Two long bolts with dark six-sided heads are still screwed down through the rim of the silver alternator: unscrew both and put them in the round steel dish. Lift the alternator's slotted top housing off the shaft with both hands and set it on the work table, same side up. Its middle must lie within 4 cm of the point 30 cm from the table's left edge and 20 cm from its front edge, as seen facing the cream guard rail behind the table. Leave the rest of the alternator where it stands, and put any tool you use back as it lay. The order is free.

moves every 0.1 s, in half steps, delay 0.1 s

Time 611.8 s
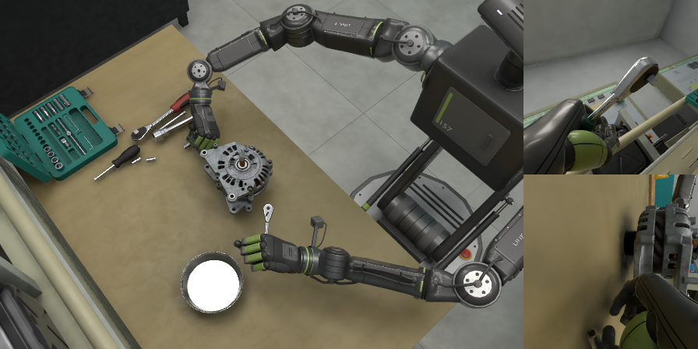C562 R453803431449572453568500427005t517532606i518562608m507543574r490540566l479539560e526747494 L482764342406534498534594492000t526433606i521456562m505460564r490464559l482467550e606754318

R503496500
hold
hold
hold
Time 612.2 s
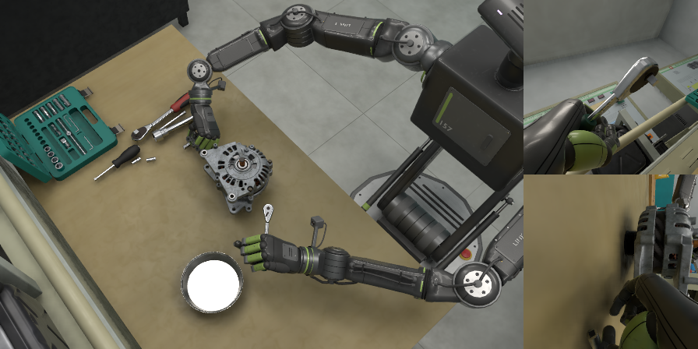C562 R453803431449572453568500427005t517532606i518562608m507543574r490540566l479539560e526747495 L482764342406534498534594492000t526433606i521456562m505460564r490464559l482467550e606754318

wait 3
R503498500
R503500500
R500498503
R498498506
R496498507
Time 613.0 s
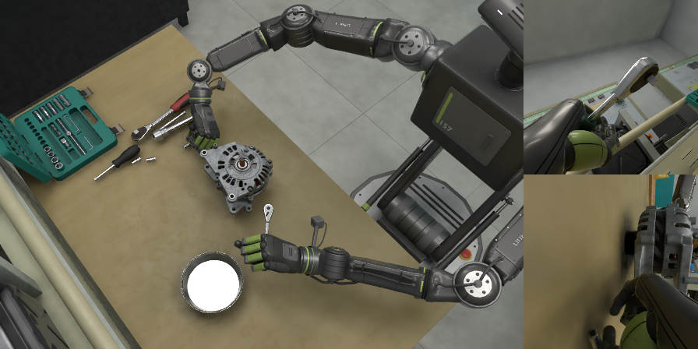C562 R453803432449572453568500426005t517532606i518562608m507543574r490540566l479539560e526747494 L482764341406534498534594492000t526433606i521456562m505460564r490464559l482467550e606754318

R496498507
R495498509
R495498509t501500501
hold
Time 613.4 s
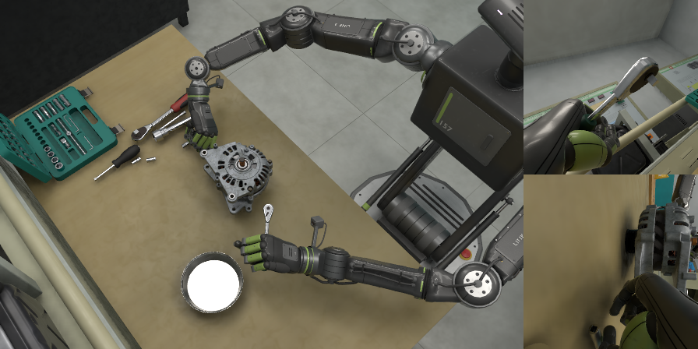C562 R451802434449572453568500427005t517533606i518562608m507543574r490540566l479539560e526747493 L482764341406534498534594492000t526433606i521456562m505460564r490464559l482467550e606754318

Rt502499501
hold
hold
R502500501
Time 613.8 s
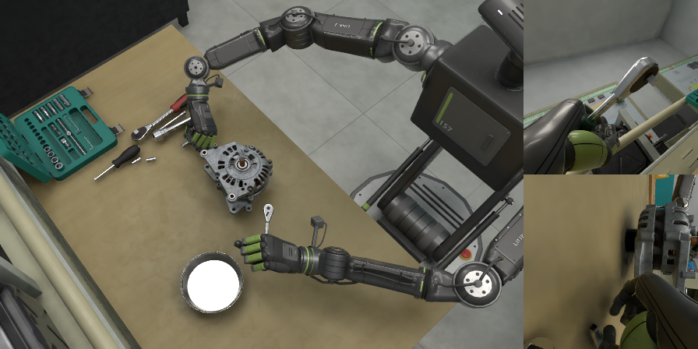C562 R451802434449572453568500426005t517533606i518562608m507543574r490540566l479539560e526747493 L482764342406534498534594492000t526433606i521456562m505460564r490464559l482467550e606754318

hold
Rt502499501
Rt502499501
hold
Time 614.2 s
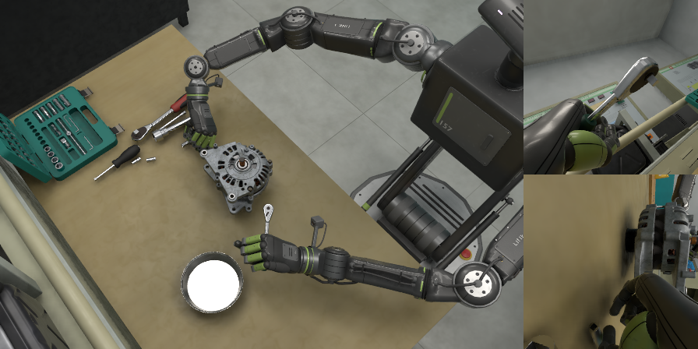C562 R451802434449572453568500426005t517532606i518562608m507543574r490540566l479539560e525747493 L482764342406534498534594492000t526433606i521456562m505460564r490464559l482467550e606754319

Rt502499501
R502500501
R499500504
R496498507
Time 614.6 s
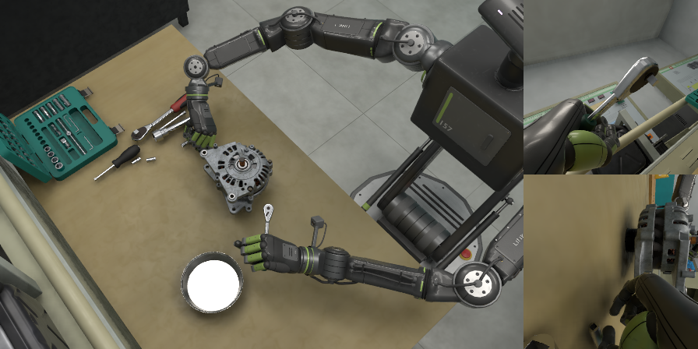C562 R451802434449572453568500427005t517532606i518562608m507543574r490540566l479539560e525747493 L482764342406534498534594492000t526433606i521456562m505460564r490464559l482467550e606754319

R495498509
R494498511
R495498509
R496498507t501498501
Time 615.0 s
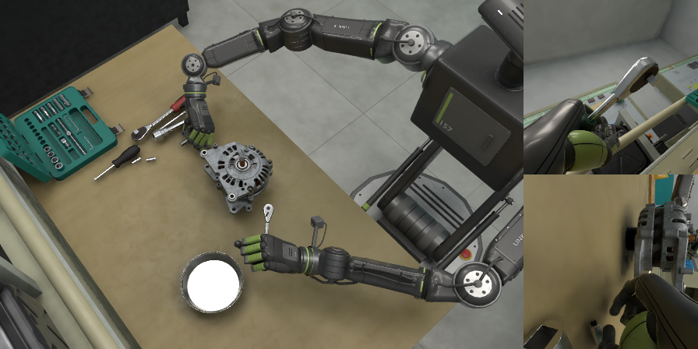C562 R449802436449572453568500427005t518533606i518562608m507543574r490540566l479539560e525748491 L482764341406534498534594492000t526433606i521456562m505460564r490464559l482467550e606754318

hold
hold
Rt501498501
hold
R503498503
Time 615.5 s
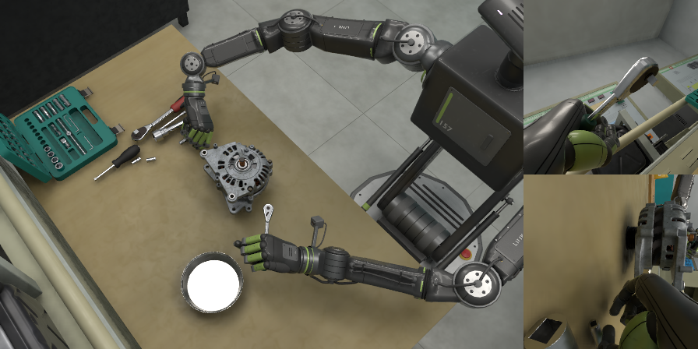C562 R449802436449572453568500427005t518533606i518562608m507543574r490540566l479539560e524748491 L482764342406534498534594492000t526433606i521456562m505460564r490464559l482467550e606754318

R501498506t501497501
hold
R499498504
R499496504
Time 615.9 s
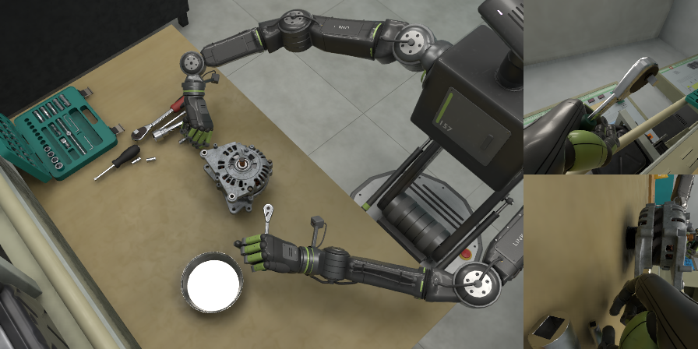C562 R448802437449572453568500427006t518532606i518562608m507544574r490540566l479539560e524748491 L482764342406534498534594492000t526433606i521456562m505460564r490464559l482467550e606754318

R500496503t501499501
R503494500
R503492500
R503488500
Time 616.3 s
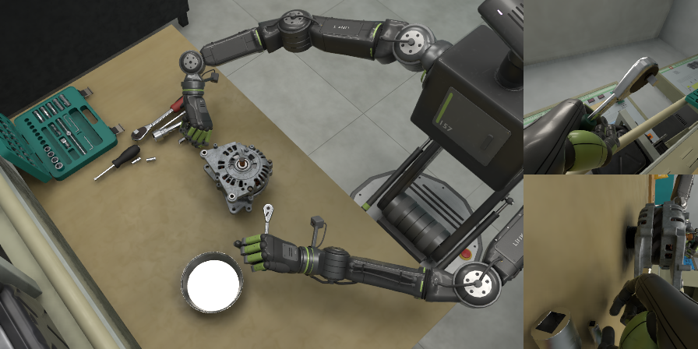C562 R448801438449572453568500427007t518531607i518562608m507543574r490540566l479539560e524747491 L482764342406534498534594492000t526433606i521456562m505460564r490464559l482467550e606754318

R503480500t500501500
R504480498
R504488498t499501499
Rt499501499
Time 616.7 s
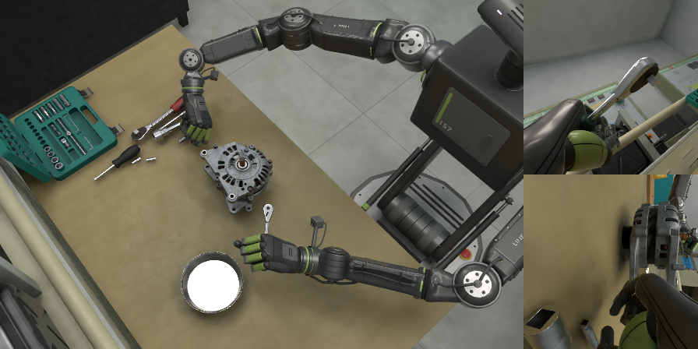C562 R448799438449572453568500427006t518531607i518562608m507543574r490540566l479539560e524746492 L482764342406534498534594492000t526433606i521456562m505460564r490464559l482467550e606754318

hold
hold
R502492501499518492500t499489500i499511499
R497490503498538483500t497480507i497521507
